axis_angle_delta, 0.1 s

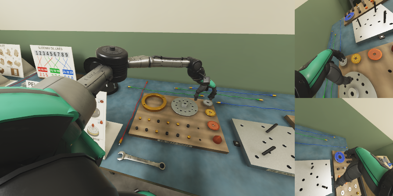R 662 -299 300, 1 0 -100, 99 -17 1, 96, tips 15 -12 123, 21 106 124, 4 106 125, -13 107 122, -28 104 102. L 625 102 119, 0 0 -100, -71 70 0, 66, tips 15 -7 125, 23 -88 125, 6 -89 125, -10 -40 65, -21 -39 59. Base. Head 38 39. Camera 88 53 517, 58 48 -65, 62 -79 -3

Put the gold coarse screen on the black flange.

right position: 0.0 0.0 0.0; rotation: 0.91 0.38 0.16 0.1; thumb: 0.0 0.0 0.0; index: 0.0 0.0 0.0; ring: 0.0 0.0 0.0; little: 0.0 0.0 0.0
left position: 0.7 -4.2 -3.0; rotation: -0.01 -0.01 -1.00 10.4; gripper: 7.0; thumb: 0.0 0.4 0.0; index: 0.0 -0.1 0.0; middle: 0.1 -0.1 0.0; ring: 0.0 0.0 0.1; little: 0.0 0.0 0.1
base: 0.0 0.0 0.0
